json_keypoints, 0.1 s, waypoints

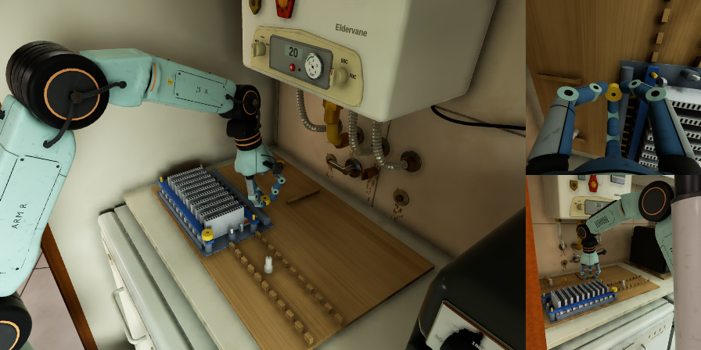R 540 50 70, 19 -15 -97, -86 45 -24, 19, tips 0 -17 146, 15 9 146, -16 9 146. Base. Camera 119 -526 580, 50 69 -53, 82 -58 1
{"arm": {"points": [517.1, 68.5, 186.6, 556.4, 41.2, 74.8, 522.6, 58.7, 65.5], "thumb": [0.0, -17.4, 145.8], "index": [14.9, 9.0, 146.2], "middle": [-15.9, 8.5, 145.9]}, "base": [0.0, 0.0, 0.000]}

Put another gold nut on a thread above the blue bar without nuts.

{"arm": {"points": [478.0, 35.7, 212.7, 499.8, 14.8, 96.0, 479.9, 28.0, 92.4], "thumb": [0.0, -4.8, 139.7], "index": [-2.2, -1.0, 136.1], "middle": [2.1, 0.5, 136.8]}, "base": [-0.1, -0.1, 0.000]}
